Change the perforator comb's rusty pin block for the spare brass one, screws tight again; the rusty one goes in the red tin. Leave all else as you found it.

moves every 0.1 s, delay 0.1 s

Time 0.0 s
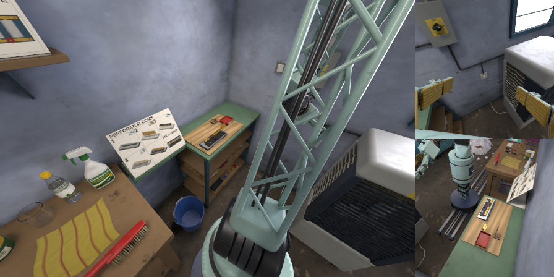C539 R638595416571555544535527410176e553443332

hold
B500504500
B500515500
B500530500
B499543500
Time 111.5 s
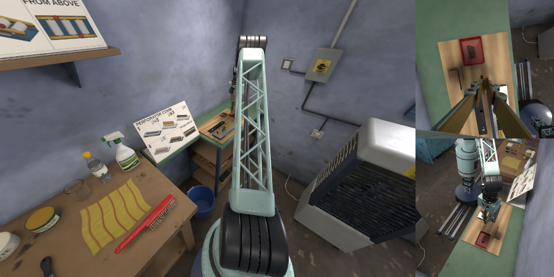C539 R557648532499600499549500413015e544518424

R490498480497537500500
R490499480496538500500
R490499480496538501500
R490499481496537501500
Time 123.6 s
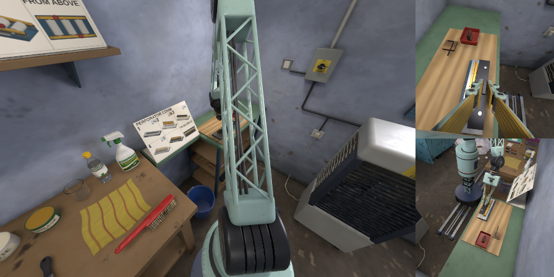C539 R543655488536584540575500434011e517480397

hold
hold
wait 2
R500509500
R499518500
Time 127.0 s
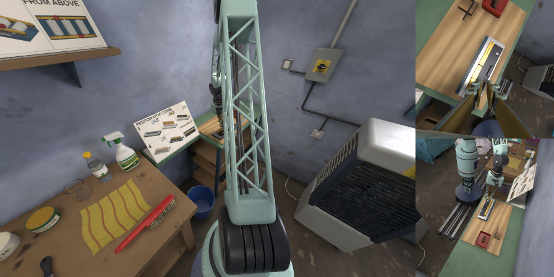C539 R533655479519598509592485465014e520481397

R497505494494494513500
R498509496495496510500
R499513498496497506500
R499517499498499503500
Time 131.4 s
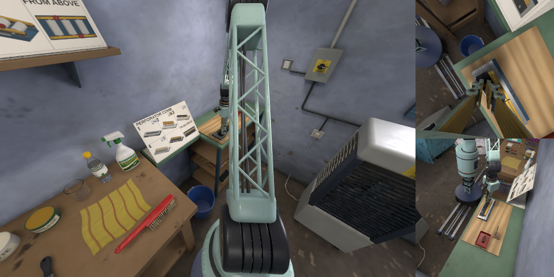C539 R531664477500600500490500599008e529487403

R501501500500540500500
R501501500500540500500
R501501500500540500500
R501501500500540500500
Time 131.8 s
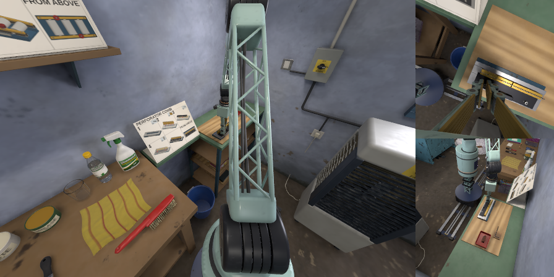C539 R531664477500600500550500587008e529487403

R501501500500540500500
R500501500500540500500
R500501500500540500500
R501501500500534500500
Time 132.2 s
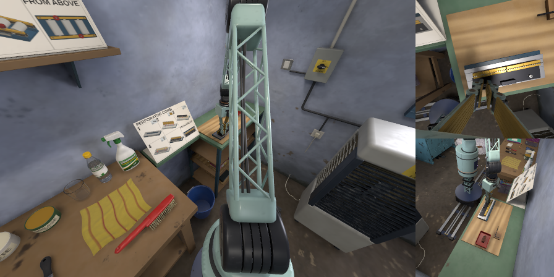C539 R531664477500600500591500542008e529487403

R501501500500518500500
hold
hold
R500501500500499500510
R500501500500499500505
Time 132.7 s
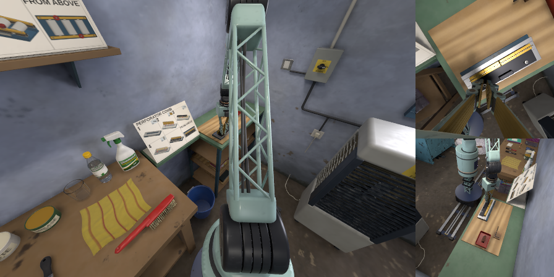C539 R531664477500600500598500519008e529487403

hold
hold
R500500500500499500500
R500500500500486500500
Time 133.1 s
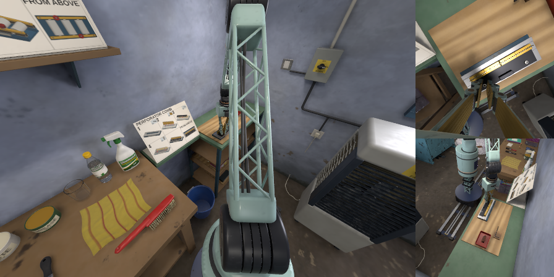C539 R531664477500600500598500520014e529487403

R500500500500470500500
R500500500500461500500
R500500500500459500500
R500500500500460500500
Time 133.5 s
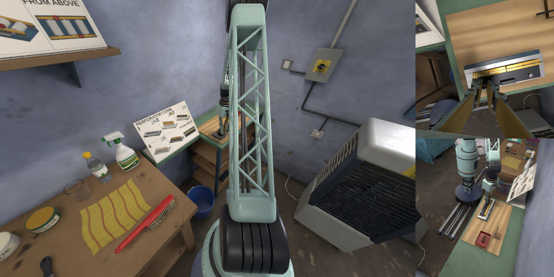C539 R531664477500600500584500555014e529487403

R500500500500460500500
R500500500500460500500
R500500500500460500500
R500500500500460500500
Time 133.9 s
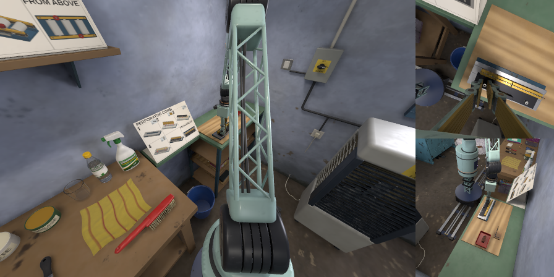C539 R531664477500600500537500593014e529487403

R500500500500460500500
R500500500500460500500
R500500500500459500500
R500500500500460500500
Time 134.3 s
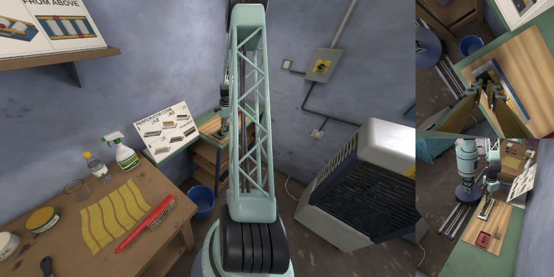C539 R531664477500600500476500597014e529487403

R500500500500460500500
R500499500500460500500
R500499500500460500500
R500500500500460500500
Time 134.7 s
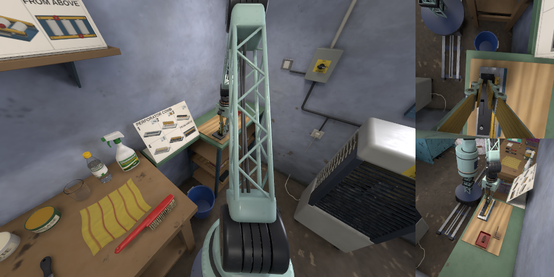C539 R531664477500600500424500565014e529487403

R500501500500460500500
R500500500500460500500
R500500500500460500500
R500500500500460500500
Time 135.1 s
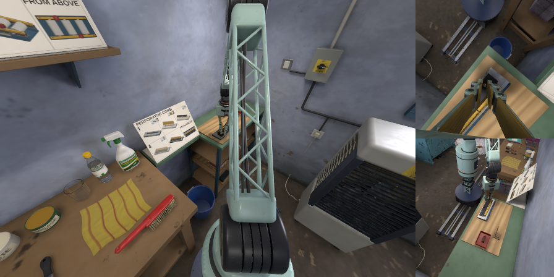C539 R531664477500600500400500509014e529487403

R500500500500460500500
R500500500500460500500
R500500500500460500500
R500500500500460500500
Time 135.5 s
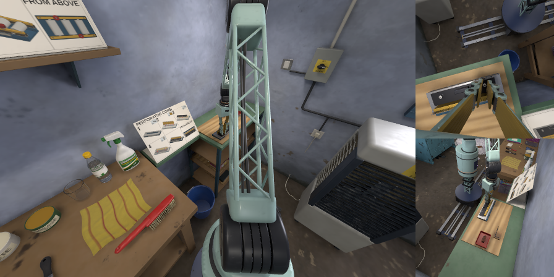C539 R531664477500600500414500450014e529487403

R500500500500460500500
R500500500500460500500
R500500500500459500500
R500500500500460500500
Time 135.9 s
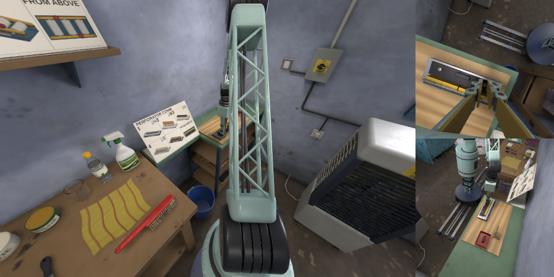C539 R531664477500600500459500409014e529487403

R500500500500460500500
R500500500500460500500
R500500500500460500500
R500500500500460500500
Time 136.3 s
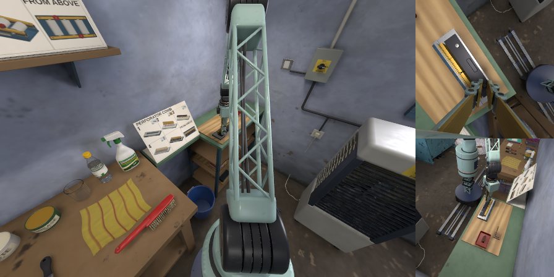C539 R531664477500600500520500402014e529487403

R500500500500460500500
R501500500500460500500
R500500500500460500500
R500500500500460500500
